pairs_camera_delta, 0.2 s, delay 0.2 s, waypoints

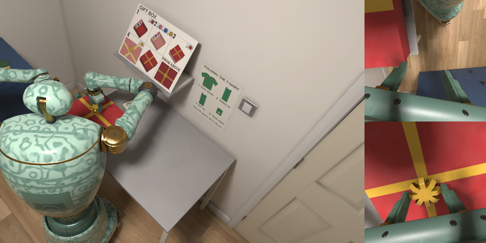R -486 -82 1497, -17 62 77, -73 -60 32, 61. L -701 -80 1412, -16 62 76, -86 29 -42, 70. Base. Camera 2097, 16 -62 -77

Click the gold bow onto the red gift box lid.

R: position x=-3 y=+6 z=-2 rotation rx=-0.2 ry=-0.1 rz=+0.0 grip=-3 | L: position x=+0 y=+0 z=+0 rotation rx=+0.1 ry=-0.1 rz=+0.0 | base forward=+0 left=+0 turn_left=+0.0
